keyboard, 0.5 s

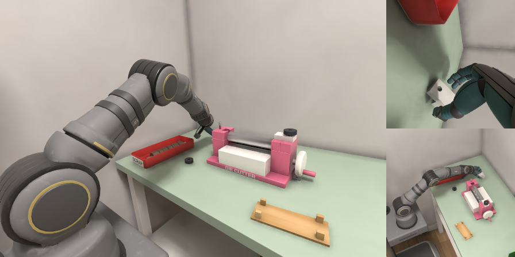R 86 279 811, 63 75 22, -34 0 94, 52, tips 13 7 105, 18 72 106, 3 71 106. Base. Camera 313, -2 28 96, 100 8 0

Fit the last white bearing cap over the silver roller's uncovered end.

> d2 r5 x39 thumb 0 8 0 index 0 -13 0 middle 0 -10 0
